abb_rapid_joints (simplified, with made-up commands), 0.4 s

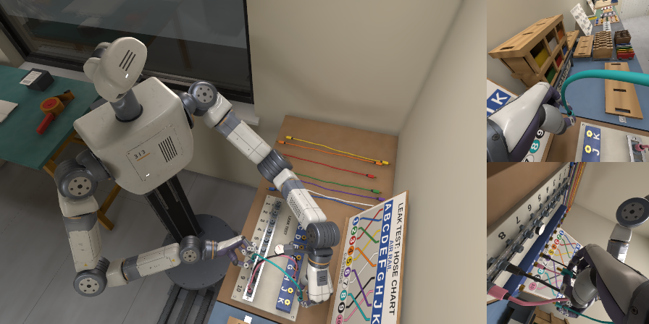R joints 21 29 -61 111 -2 -22 -44, 497 52 136, 94 21 -28, -22 98 1, 1, tips 18 36 106, 19 57 108, 6 45 63, -10 43 55, -22 42 51. L joints 52 14 -31 66 56 -71 2, 684 66 188, -18 -33 -93, -89 46 1, 2, tips 15 -35 124, 16 -58 125, 7 -45 63, -11 -42 56, -22 -42 51. Torso joints 848. Base. Camera 795 -152 1203, -48 34 -81, 66 74 -8
T_ROB_R: MoveAbsJ [21.1,28.6,-61.3,111.1,-2.4,-21.7,-44.4], v10, fine, tool0;
T_ROB_R: g_MoveTo 0.6;
T_ROB_R: Set_thumb [18.2,35.6,106.0];
T_ROB_R: Set_index [18.6,57.4,108.1];
T_ROB_R: Set_middle [6.4,45.0,63.1];
T_ROB_R: Set_ring [-9.8,43.1,55.5];
T_ROB_R: Set_little [-21.8,42.1,50.9];
T_ROB_L: MoveAbsJ [51.7,14.3,-31.5,66.4,56.1,-71.4,2.1], v10, fine, tool0;
T_ROB_L: g_MoveTo 2.0;
T_ROB_L: Set_thumb [15.0,-34.7,124.1];
T_ROB_L: Set_index [15.7,-58.2,125.5];
T_ROB_L: Set_middle [6.6,-45.1,63.0];
T_ROB_L: Set_ring [-10.5,-42.3,56.1];
T_ROB_L: Set_little [-22.1,-41.9,51.1];
Set_torso [847.9];
Set_base [0.0,0.0,0.0];

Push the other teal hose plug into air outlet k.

T_ROB_R: MoveAbsJ [11.9,21.5,-55.7,104.7,-12.9,-19.6,-44.6], v150, fine, tool0;
T_ROB_R: g_MoveTo 0.0;
T_ROB_R: Set_thumb [20.8,60.5,88.0];
T_ROB_R: Set_index [24.4,31.4,87.1];
T_ROB_R: Set_middle [6.4,44.3,62.7];
T_ROB_R: Set_ring [-9.9,43.3,55.2];
T_ROB_R: Set_little [-21.2,41.7,51.3];
T_ROB_L: MoveAbsJ [54.9,11.4,-31.6,51.7,67.7,-75.4,-24.5], v150, fine, tool0;
T_ROB_L: g_MoveTo 0.0;
T_ROB_L: Set_thumb [16.9,-49.4,119.1];
T_ROB_L: Set_index [17.9,-43.7,120.3];
T_ROB_L: Set_middle [6.6,-44.6,63.1];
T_ROB_L: Set_ring [-10.7,-42.5,55.7];
T_ROB_L: Set_little [-21.7,-41.9,51.3];
Set_base [-0.1,0.1,0.0];
